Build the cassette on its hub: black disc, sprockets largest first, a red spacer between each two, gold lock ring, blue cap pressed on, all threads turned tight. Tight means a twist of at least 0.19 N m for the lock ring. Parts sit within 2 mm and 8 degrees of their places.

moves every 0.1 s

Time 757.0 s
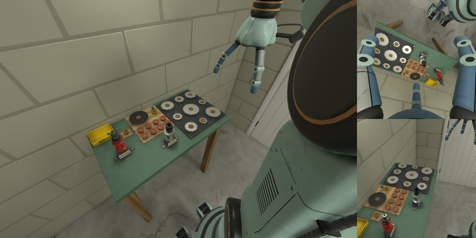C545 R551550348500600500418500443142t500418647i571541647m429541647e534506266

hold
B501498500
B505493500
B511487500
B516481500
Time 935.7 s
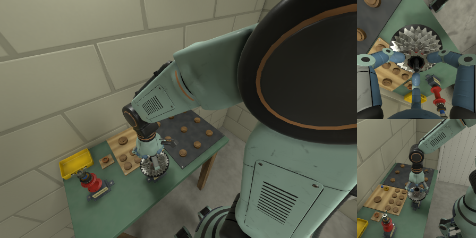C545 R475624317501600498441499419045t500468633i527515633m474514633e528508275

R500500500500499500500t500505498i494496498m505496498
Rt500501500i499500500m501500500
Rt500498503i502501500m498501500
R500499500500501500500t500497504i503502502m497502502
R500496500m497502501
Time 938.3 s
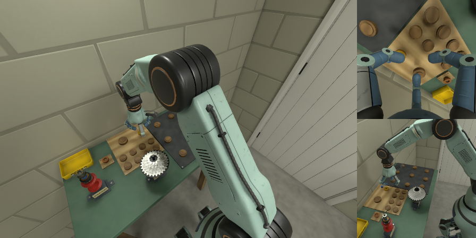C545 R452635364501600498442499419048t500468632i527516633m472516632e501532308

R485530530502500500500
R488529524
R492526517
R495521509
R498516504
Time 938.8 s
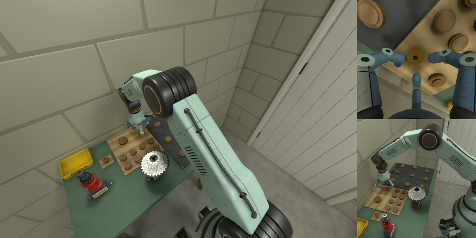C545 R447650376501600500442500419048t500468632i527516633m472516632e495546318

R500509501
R500503500
hold
hold
R499504500
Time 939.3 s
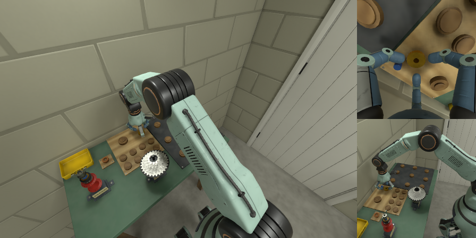C545 R446652376501600500442501419048t500468632i527516633m472516632e494547318

R499508501
R499509501
R500509500
R500507500
R500504500
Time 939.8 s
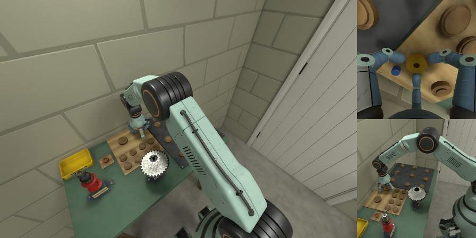C545 R446657376501600500442501419048t500468632i527516633m472516632e493550319

R500502500
hold
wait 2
Rt500505500i496497500m504497500
hold
Ri496497500
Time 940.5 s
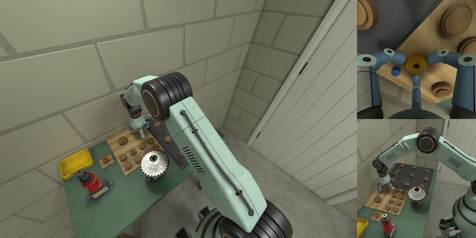C545 R446657376501600500442501419041t500471633i525514633m475514632e493550319

Rt500506500i495498500m504498500
Ri495498500m504498500
Rt500499500i499500500m501499500
Rt500503498i493496496m506496497
Rt500509495i487492491m513493492
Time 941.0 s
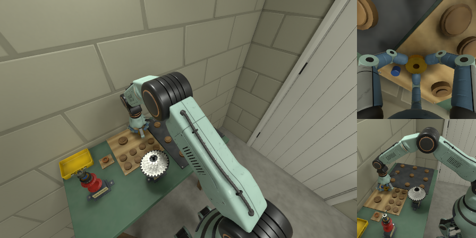C545 R446657376501600500442501419035t500474632i521512632m477512632e493550319

Rt500514492i482490487m518490488
Ri484490489m517491489
R500496500500499501500t500512493i484491490
R500489499
R503480495500497500500
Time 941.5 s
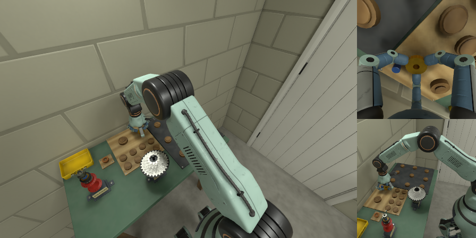C545 R446654376500600500443500418033t500475632i521511631m479513631e494548319

R506473488500495499500
R510468479500492499500
R514466471500490500500
R517465466500490500500
R518466464499490499500
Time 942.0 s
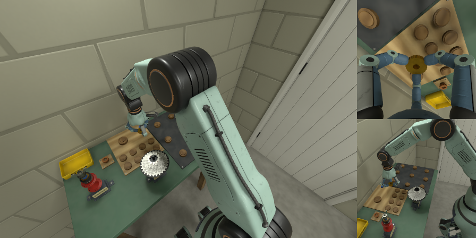C545 R453636362500600501457501410033t500475632i521511631m479513631e501531307

R519467463499489499500
R519468463499489500500
R519469462499490500500
R519471460499490499500
R520473459499489499500
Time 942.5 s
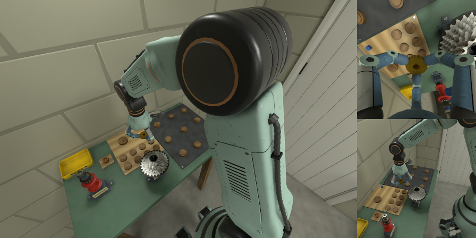C545 R464619340501600501476501403033t500476632i521511631m479513631e515515289

R521474459499489499500
R520478459499490499500
R520483460499490499500i484492492m515489490
R518492464499491499500
R513505474499493500500
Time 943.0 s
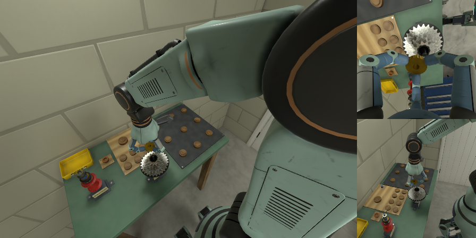C545 R474611320501600501494501400033t500475632i520512632m478512631e531507272

R507513484499495500500
R503514494
R501511499500499499500
hold
hold
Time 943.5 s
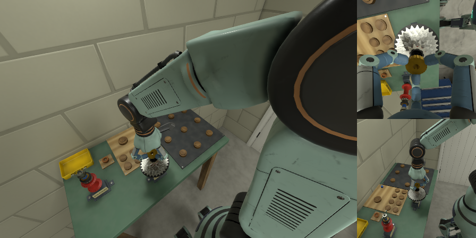C545 R476617317502600501498501400033t500475632i520512632m478512631e532507271

hold
R500502499501500501500i485490491m516491490
R500503499503500502500
R500503499
R500503499
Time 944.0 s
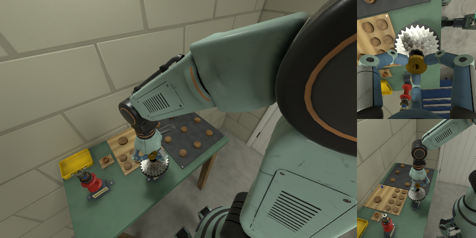C545 R476618316500600503498503400033t500475632i521511632m478512631e533507271

R500503500
R500503500
R500503500
hold
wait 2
R500502500
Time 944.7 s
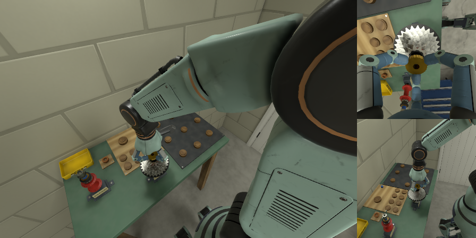C545 R476619316500600503498503400033t500475632i521511632m479512631e533507271

R500505500
R500507500
R500507500500500501500
R500507499
R500506499
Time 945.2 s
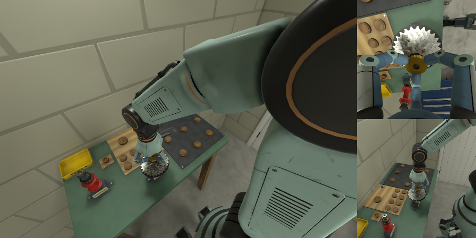C545 R476622316499600503498503400033t500475632i521511632m479512631e531508272

R499505500
R499504500
Rt500513492i484492490m514490491
hold
hold
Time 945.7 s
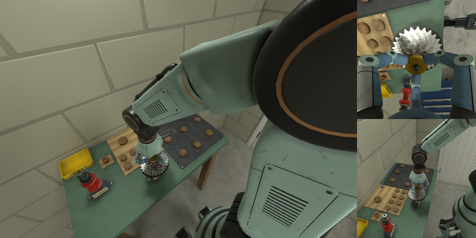C545 R475624316499600503498503400033t500475632i521511632m479512631e530508273

R499501499499507501500t500511494i486494493m512491493
R499501500499517501500t500510495i488495494m510492494
R499501500499532501500t500509495i489496495m509493495
R499501500499545501500t500508496i490496496m508493495
R499501500499550502500i491496496m507494495
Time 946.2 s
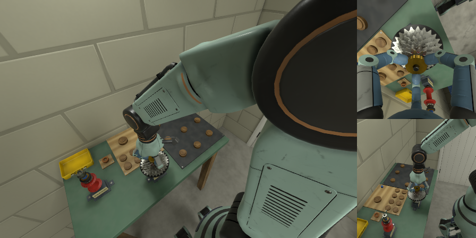C545 R475624317499600502447501415033t500475632i521511632m478512632e530508273

R499501500499552502500t500507496
R499501500499552501500i492497496
R499501500499551501500i492497497m507494496
R499501500499550502500t500507497
R500501500499551502500
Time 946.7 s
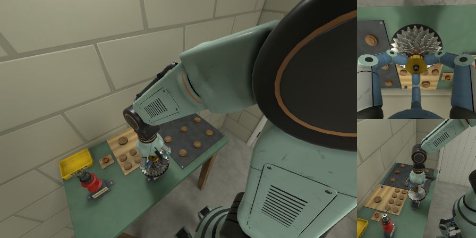C545 R475624317498600502400498496034t500475631i521512632m478512632e530508273

R500501500499551502500
R500501500499551501500
R500501500499551501500t500506498i493496497
R500501500499552502500
R500501500499551502500
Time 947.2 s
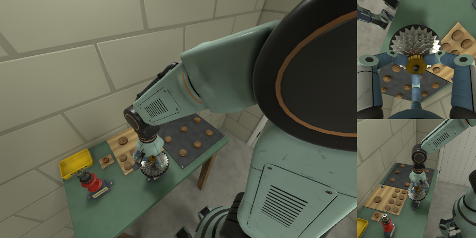C545 R475624317498600502440497580034t500475631i521512632m478512632e530508273

R500501500499551501500
R500501500499551501500
R500501499499551502500
R500501499499551502500
R500501499499552501500
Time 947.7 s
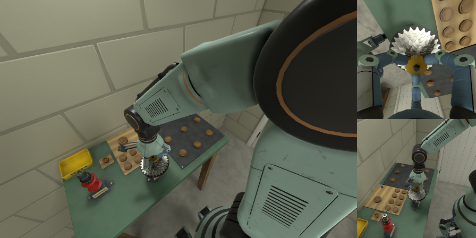C545 R475624317498600503531498595033t500475631i522512633m478512632e530508273

R500501499499551501500
R500500499499551502500
R500500499499551502500
R499501499499551501500
R499501499499551501500i491496495m507495496
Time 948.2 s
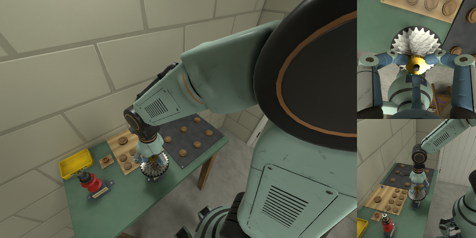C545 R475624317498600503596501529034t500475632i522512633m478512631e530508273

R499501499499552501500
R500501499499552501500
R500500500500548501500
R499500499500530501500
R499500499500510501500
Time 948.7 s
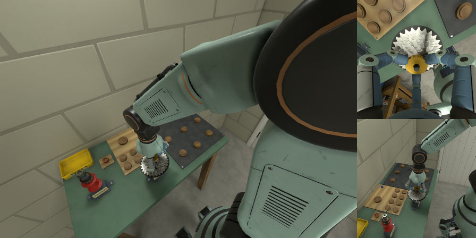C545 R475624317498600503590503457034t500475632i522512632m479512631e530508273

R500500500500502500500
hold
Rt500504498i493497497m505496498
R499501499500499500500t500501499i498499499m502498499
R499501499500498500500t500499500i501500500m499500500
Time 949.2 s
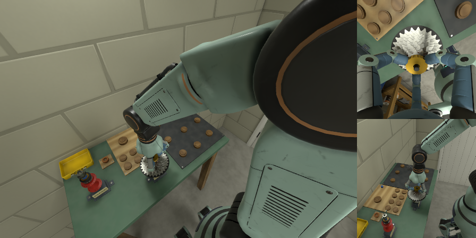C545 R475624316498600503590503457035t500474632i523512632m478512631e530508273

R499501500499496499500t500497500i502501500m497502500
R500501500498491498500t500496500i503502500m496502500
R500501500498474498500
R500500500499456499500m499501500
R500500500500448500500i501501500
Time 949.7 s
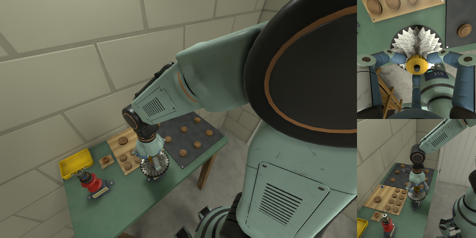C545 R475624316500600501600500505043t500470632i526514633m475515632e529508274

R500500500500445500500m499500501
R500500500500445500500t500499501m499500501
R500500500500446500500
R500500500500446500500
R500500500500445500500m500501500
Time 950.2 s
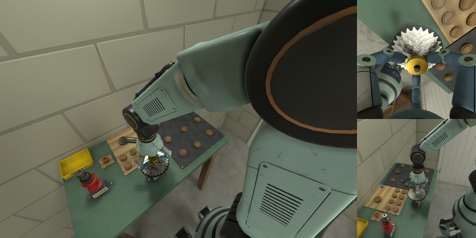C545 R475624316500600501547500588045t500469633i526515633m474515632e529508274

R500500501500446500500
R500500501500446499500
R500500500500445499500
R500500500499446500500
R500500500499445500500
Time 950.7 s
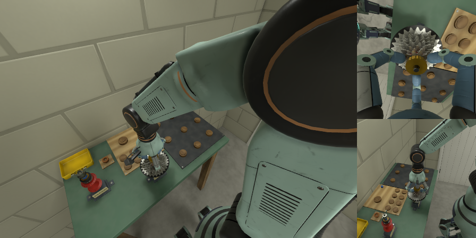C545 R475624317500600500448500585045t500469633i526515633m474515632e529508274

R500500500500445500500
R500500500500446500500
R500500500500446500500
R500500500500446500500
R500500500500446499500
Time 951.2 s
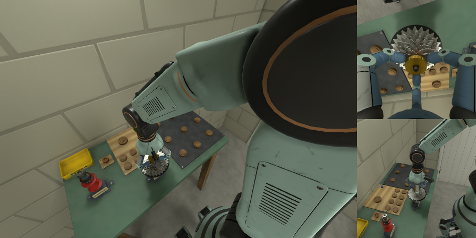C545 R475624317500600500400500498045t500469633i526515633m474515632e529508274

R500500500500446499500
R500500500500446500500
R500500499500445500500
R500500499500445500500
R500500500500446500500
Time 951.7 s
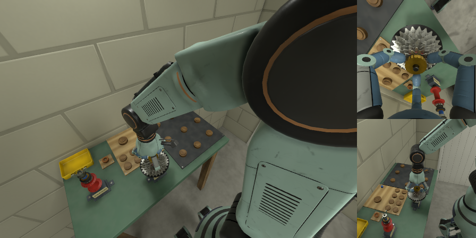C545 R475624316501600500451501413045t500469633i526515633m474515632e529508274

R500500500500446500500
R500500500500446500500
R500500500500447500500
R500500500500446499500
R500500500500449499500
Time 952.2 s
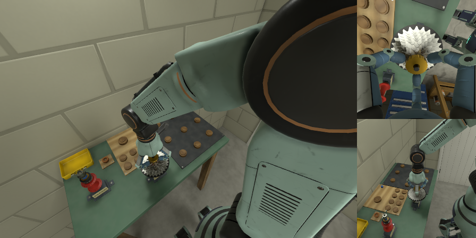C545 R475624316501600501548500412045t500469633i526515633m474515632e529508274

R500500500500468500500
R500500500500489500500
hold
hold
Rt500503500i495498500m504497500
hold
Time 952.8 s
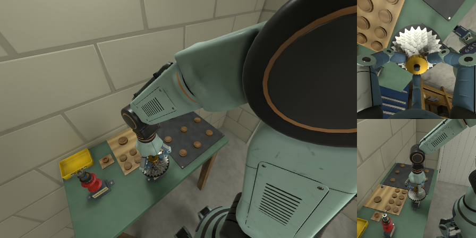C545 R475624316501600501564500423043t500470633i526514633m475515632e529508274

Rt500506500m504497500
Rt500505500i500500499m504497500
Rt500502500i501500500m502499500
Rt500501498i495497498m503498498
Rt500503497i491495496m506497496
hold
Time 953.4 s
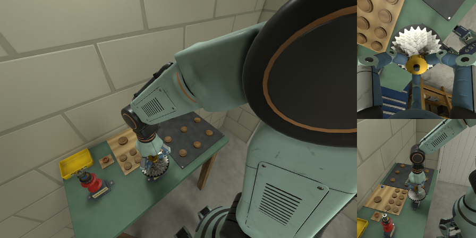C545 R475624316501600501564500423035t500474632i522513632m479512632e529508274

R500500500500511500500i493496497
R500500500500532501500
R500500500500547501500
R500499500500550500500t500504499m506496497
R500499500500551500500t500505498i492497496
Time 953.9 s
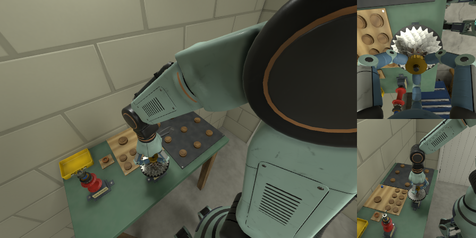C545 R476624316501600500498500400034t500474632i522512632m479513632e529508274

R500500500500552500500i491497496m508495496
R500500500500551500500t500506497i490497495m508495495
R500500500500552500500
R500500500500551500500
R500499500500552500500
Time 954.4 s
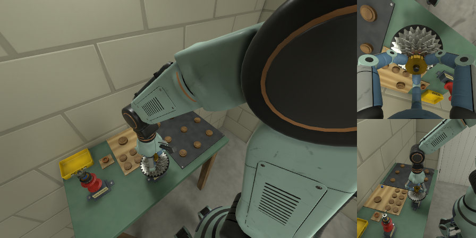C545 R475624317501600500416501446034t500474632i522512632m479512632e529508274

R500499500500552500500
R500499500500551500500
R500499499500551500500
R500499499501551500500
R500499499501551500500
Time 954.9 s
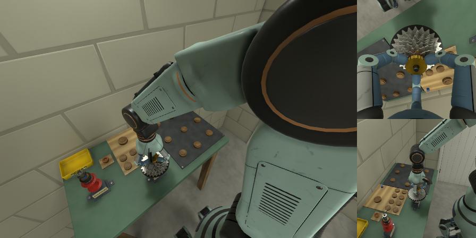C545 R476624316501600500408501539034t500475632i521512632m479512632e529508274

R500499499500551501500
R500499500500552501500
R500499500500551500500
R500499499500551500500
R500499499500551500500
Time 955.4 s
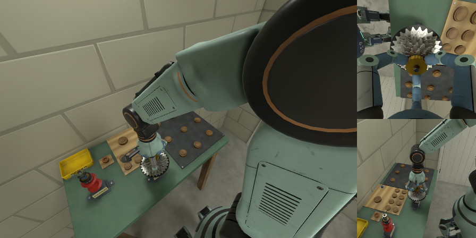C545 R476624316500600500481500598034t500475632i521512632m478513632e529508274

R500499500500551500500
R500499500501551500500t500504498m509493495
R500499499501551500500
R500499499500551500500
R500499499500552500500
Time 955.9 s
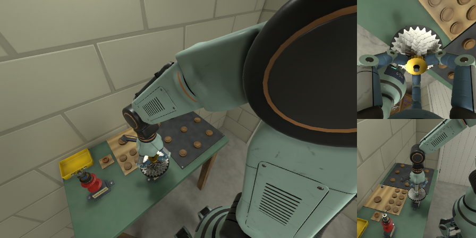C545 R476624316500600500570500571034t500475632i521512632m478512632e529508274

R499499499501552500500
R499499499501551500500
R499499499500552501500
R499499499500551501500
R499499500500551500500
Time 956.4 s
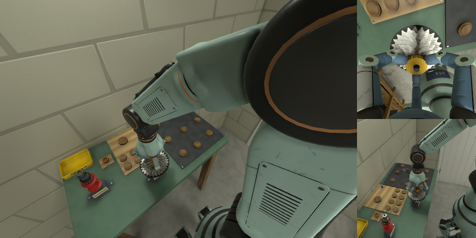C545 R476624316500600500598500481034t500475632i522512632m479512632e529508274

R499499500500540500500
R499499500500519500500
hold
hold
R499499500501499500500t500503499i493498497m507496496
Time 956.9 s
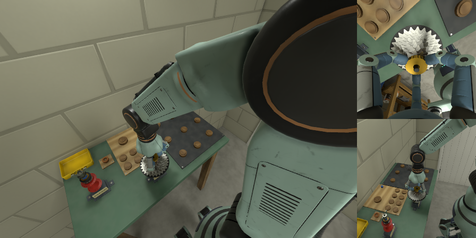C545 R476624317500600500590500456034t500475632i522512632m479512632e529508274

R499499500501498500500t500501500i497499499m502498499
R499499499500496500500t500499500i501500500m499500500
R499499500500491500500t500497500i502501500m497501500
R500500500500474500500t500496500i503502500m496502500
R500500500500456499500i502501499
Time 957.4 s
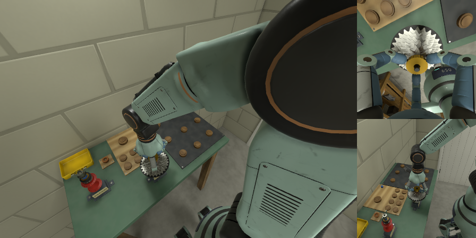C545 R475624317500600501599500484041t500471632i525514633m475514632e529508274

R500500500500447499500
R500500500499445500500i501500500m499501500
R500500500499446500500
R500500500500446500500
R500500500500445500500i501501500
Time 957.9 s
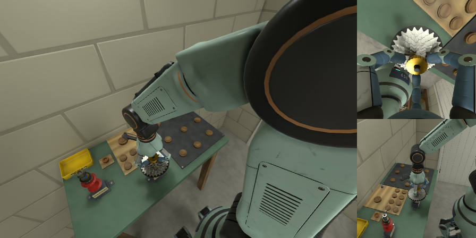C545 R475624316500600501564500577044t500470632i526515633m474515633e529508274

R500500500500446500500
R500500500500446500500
R500500500500445500500
R500500500500446500500
R500500500500445499500
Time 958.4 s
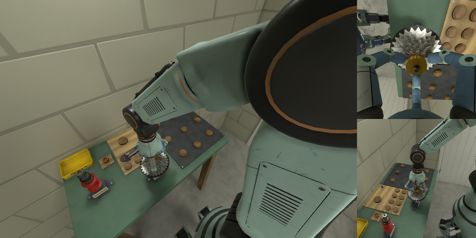C545 R475624316500600500466500594045t500470632i527515632m474515633e529508274

R500500500500446499500
R500500500499446500500
R500500500499446500500
R500500500500445500500
R500500500500446500500
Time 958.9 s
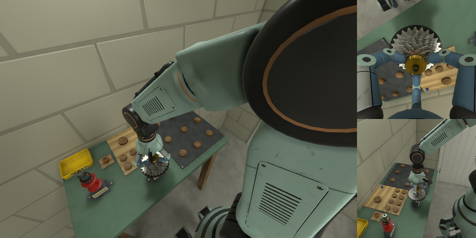C545 R475624316500600500402500519045t500470632i527515632m474515633e529508274

R500500500500446500500
R500500500500446499500
R500500500500445499500
R500500500500446500500
R500500500500446500500
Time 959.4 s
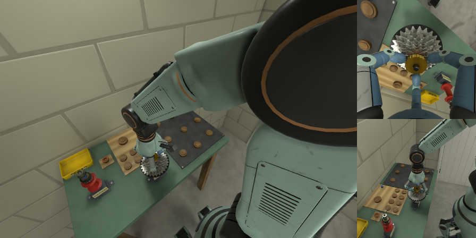C545 R475624317501600500434501425045t500470632i527515632m474515633e529508274

R501500500500446500500
R500500500500446500500
R500500500500446500500
R500500500500445500500
R500500500500446500500
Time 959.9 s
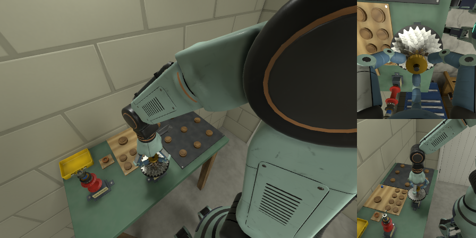C545 R475624317501600501530500405045t500470632i527515632m474515633e529508274

R500500500500449500500
R500500500500469500500
R500500500500488500500
hold
hold
Rt500506500i496497500m504498500
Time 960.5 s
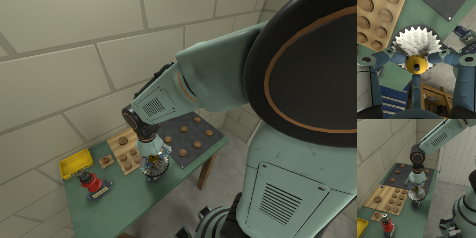C545 R475624317501600501564500423045t500470632i527515632m474515633e529508274

hold
Rt500505500i496498500m504498500
Rt500499500i499500500m504498500
Rt500499500m501500500
Rt500502499i496497498m504498498
Rt500505497i493495496m506496496
hold
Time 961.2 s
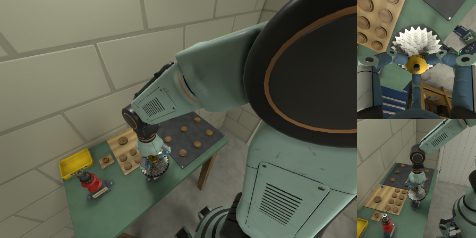C545 R475624317501600501564500423035t500474632i523513632m478512632e529508274

R500500500500504500500t500505498m506497497
R500500500500522500500i494496497
R500500500500541500500
R500500500500550500500m505496497
R500500500500550500500t500505498i492497497m506495497
